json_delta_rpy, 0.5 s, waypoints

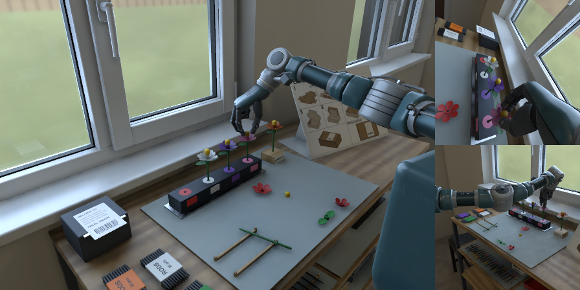R 717 -99 960, -2 1 -100, 33 94 0, 17, tips 15 31 125, 24 63 126, 7 63 126, -10 41 64, -22 40 57. Base. Camera -43 375 1329, 82 -40 -42, -45 -89 -3

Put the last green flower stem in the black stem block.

{"arm": {"position": {"x": 0.3, "y": -0.1, "z": 23.1}, "thumb": {"thumb_x": 0.3, "thumb_y": 0.2, "thumb_z": 0.0}, "index": {"index_x": 0.0, "index_y": -0.2, "index_z": -1.0}, "middle": {"middle_x": 0.0, "middle_y": -0.2, "middle_z": 0.0}, "ring": {"ring_x": 0.0, "ring_y": 0.0, "ring_z": 1.7}, "little": {"little_x": 0.8, "little_y": -0.5, "little_z": 1.7}}}
